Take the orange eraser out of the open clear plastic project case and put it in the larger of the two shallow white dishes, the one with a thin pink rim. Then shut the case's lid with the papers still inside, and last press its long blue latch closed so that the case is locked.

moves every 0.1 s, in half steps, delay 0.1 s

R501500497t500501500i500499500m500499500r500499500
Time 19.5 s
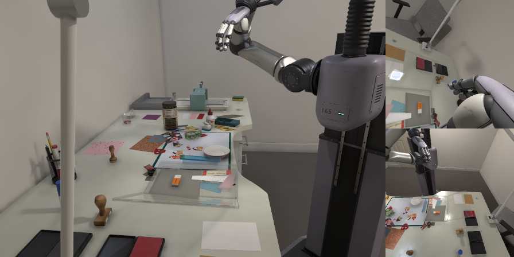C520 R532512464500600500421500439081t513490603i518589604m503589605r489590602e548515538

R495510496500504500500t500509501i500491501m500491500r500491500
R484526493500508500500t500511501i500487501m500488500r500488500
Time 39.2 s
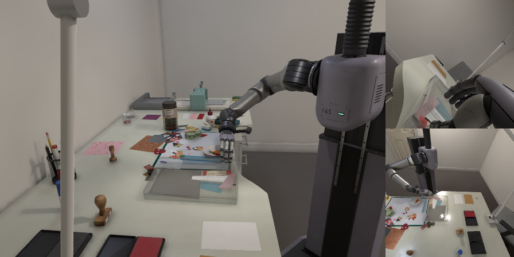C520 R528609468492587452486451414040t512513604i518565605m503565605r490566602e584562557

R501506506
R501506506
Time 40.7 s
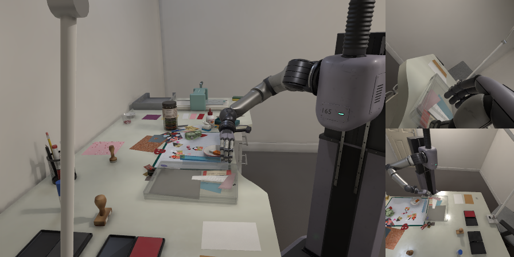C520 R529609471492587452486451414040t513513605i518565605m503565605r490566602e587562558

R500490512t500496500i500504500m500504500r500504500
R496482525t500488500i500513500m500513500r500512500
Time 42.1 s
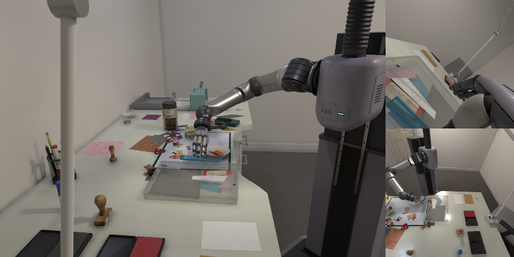C520 R505606474493587452487451414081t513490603i518588605m503589606r490590602e569561554

R494486462
R494490462
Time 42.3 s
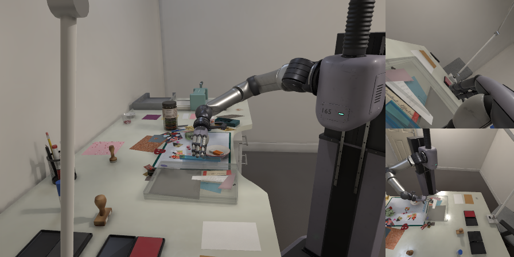C520 R504605471492587452486451414081t513489603i518588605m503589606r490590602e567560553

R494498462
R496502465
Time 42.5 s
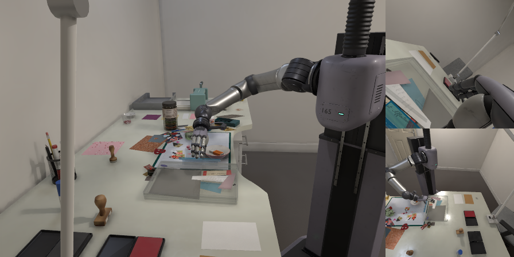C520 R504604467492587452487451414081t513489603i518588605m503589606r490590602e565559553

R498508471
R497512479
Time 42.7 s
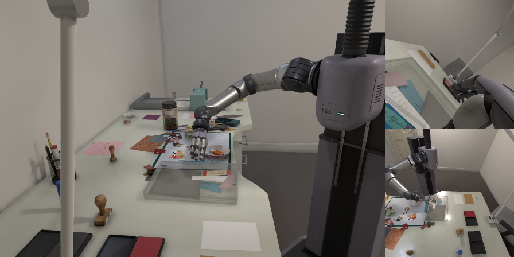C520 R504605464492587452486451414081t513489603i518588605m503589606r490590602e562558552

R498510488
R501506493
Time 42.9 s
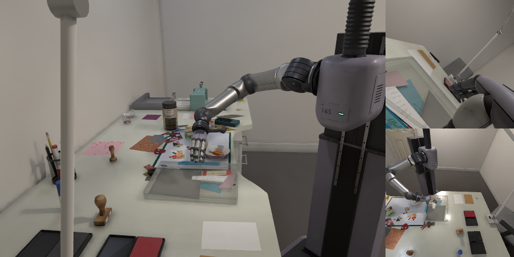C520 R503606463492587452487451414081t513489603i518588605m503589606r490590602e561558551

hold
hold
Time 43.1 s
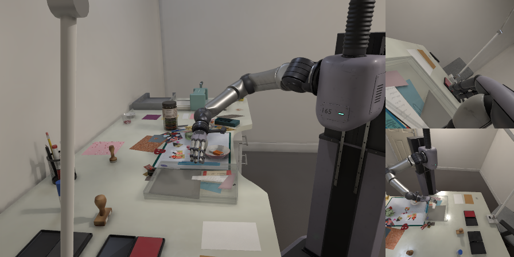C520 R503606462492587452486451414081t513488603i518588605m503589606r490590602e560558551

R501504497
Rt500502501
hold
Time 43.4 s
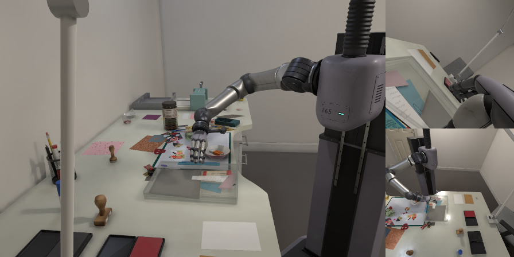C520 R503606462492587452487452414081t513488603i518588605m503589606r490590602e560557551

R502500499
R502476499
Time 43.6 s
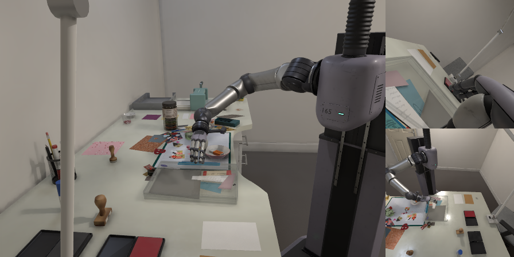C520 R503606462492588452486452414081t513488603i518588605m503589606r490590602e559557550

R504446500e517498509
R512416505
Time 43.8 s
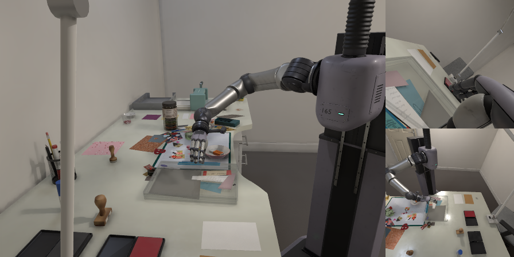C520 R503605462492588452486452414081t513490603i518588605m503589606r490590602e560557551

R523402512t500499500
R534400520
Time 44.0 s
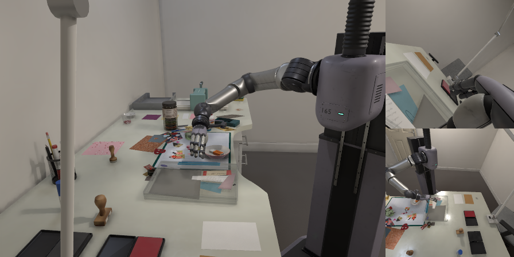C520 R504599462492587452486451414081t513490603i518588605m503589606r490590602e562557552

R540406526
R541418528
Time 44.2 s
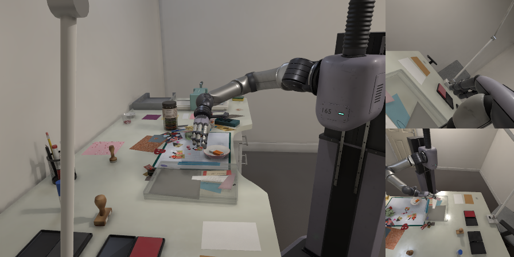C520 R506590464492587452486451414081t513490603i518588605m503589606r490590602e566556554

R537432525
R531446519
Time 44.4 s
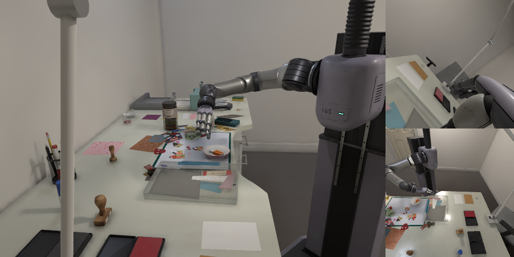C520 R510582467492587452486451414081t513489603i518588605m503589606r490590602e571556556

R524460514
R514476508
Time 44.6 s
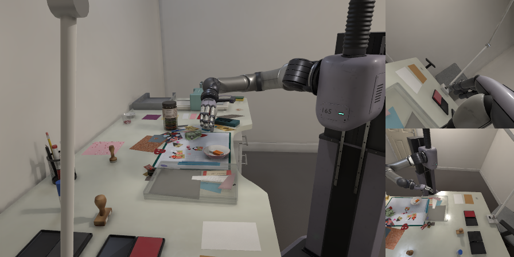C520 R513577469492587452486451414081t513489603i518588605m503589606r490590602e574557557

hold
R502496499
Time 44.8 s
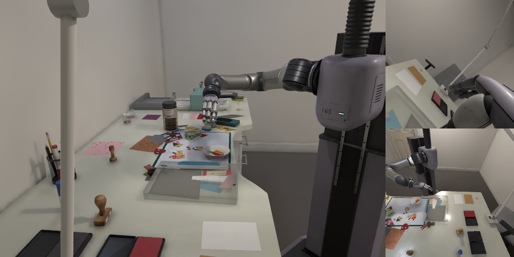C520 R514574470492587452486451414081t513489603i518588605m503589606r490590602e576557557

hold
hold
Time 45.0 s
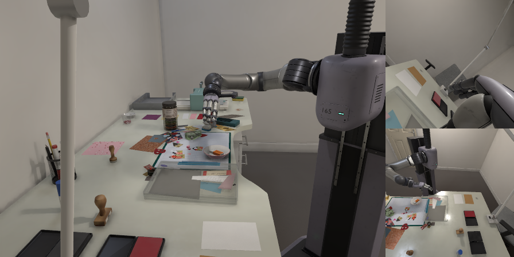C520 R515574470492587452486451414081t513489603i518588605m503589606r490590602e576557557

hold
R501500497
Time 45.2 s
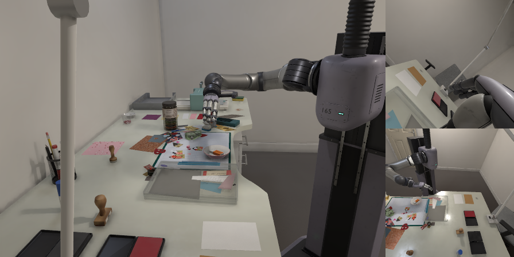C520 R515574470492587452486451414081t513489603i518588605m503589606r490590602e576557557

hold
hold
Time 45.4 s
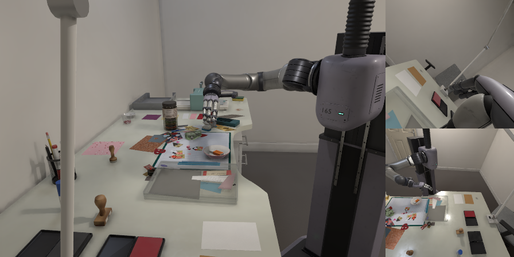C520 R515574470492587452486451414081t513489603i518588605m503589606r490590602e576557557

hold
hold
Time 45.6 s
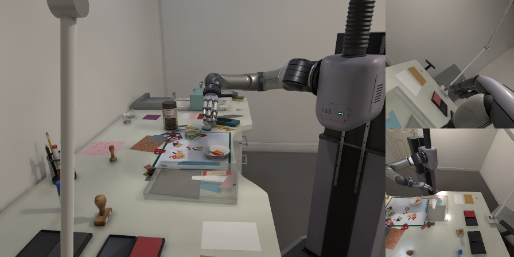C520 R515574470492587452486451414081t513489603i518588605m503589606r490590602e576557557

done
